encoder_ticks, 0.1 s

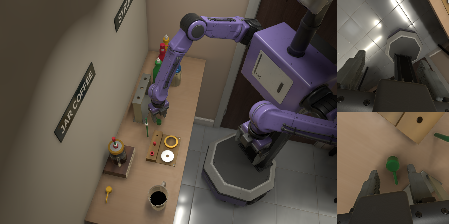R joints 114 10 9 87 -16 -35 -69, 529 -248 63, 0 0 -100, 100 9 0, 51. L joints 156 51 44 118 96 102 -163, 409 224 410, 0 0 -100, 0 -100 0, 94. Torso joints 821. Base. Camera 872 484 1280, -27 -50 -82, -89 46 1
3348,2161,2151,3036,1864,1651,1258,51,3828,2627,2544,3386,3135,3213,188,94,821,0,0,2048

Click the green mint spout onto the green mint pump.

3304,2157,2153,3004,1858,1666,1253,51,3828,2627,2544,3385,3135,3213,188,94,821,0,0,2048
